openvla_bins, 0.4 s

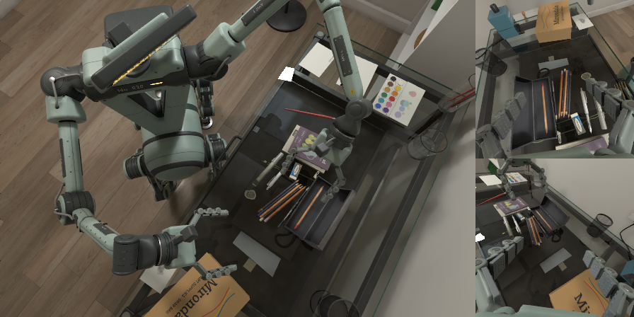R -19 197 700, 81 5 58, 16 94 -31, 116. L 175 75 777, -42 76 50, -80 -56 19, 116. Camera 907, 0 -31 -95

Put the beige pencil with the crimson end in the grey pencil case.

done
